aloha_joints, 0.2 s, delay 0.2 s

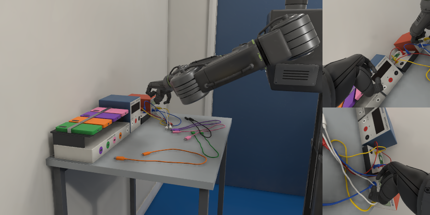R joints 52 63 -69 80 66 -30 -19, 598 -411 892, 24 -29 -93, 82 57 3, 10, tips 15 24 91, 15 55 92, 6 37 62, -8 34 55, -18 33 50. L joints 62 -1 -84 80 2 -65 75, 571 -173 968, 40 -14 -91, -86 29 -42, 6, tips 14 -26 90, 15 -52 91, 5 -36 62, -8 -34 56, -18 -33 50. Torso joints 783. Base. Camera 176 1079 1255, 26 -93 -24, -96 -27 1
[1.075, -0.022, -1.474, 1.394, 0.042, -1.129, 1.308, 0.08, 0.014, -0.026, 0.090, 0.015, -0.052, 0.091, 0.005, -0.036, 0.062, -0.008, -0.034, 0.056, -0.018, -0.033, 0.050, 0.902, 1.095, -1.209, 1.389, 1.148, -0.520, -0.335, 0.12, 0.015, 0.024, 0.091, 0.015, 0.055, 0.092, 0.006, 0.037, 0.062, -0.008, 0.034, 0.055, -0.018, 0.033, 0.050, 0.783, 0.000, 0.000, 0.000]

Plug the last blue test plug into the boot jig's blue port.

[1.075, -0.021, -1.474, 1.394, 0.043, -1.129, 1.308, 0.08, 0.014, -0.026, 0.090, 0.015, -0.052, 0.091, 0.005, -0.036, 0.063, -0.008, -0.035, 0.056, -0.017, -0.033, 0.051, 0.897, 1.078, -1.127, 1.146, 1.792, -0.716, -0.738, 0.12, 0.015, 0.024, 0.091, 0.015, 0.055, 0.092, 0.006, 0.037, 0.062, -0.008, 0.034, 0.055, -0.018, 0.033, 0.049, 0.783, 0.000, 0.000, 0.000]
